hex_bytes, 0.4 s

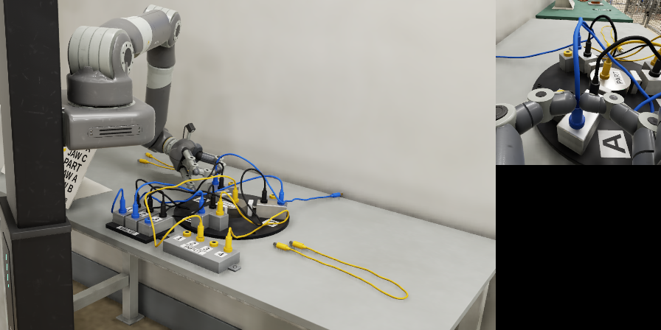R -61 548 1678, 79 21 -58, -59 1 -80, 1, tips 0 -14 157, 30 108 170, 0 10 160, -30 107 171. Base. Camera 636, 2 30 96, 100 -6 0

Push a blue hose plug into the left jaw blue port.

8057F77FF800800800D2980072683A80086B7AF80094F86C800870798800800800
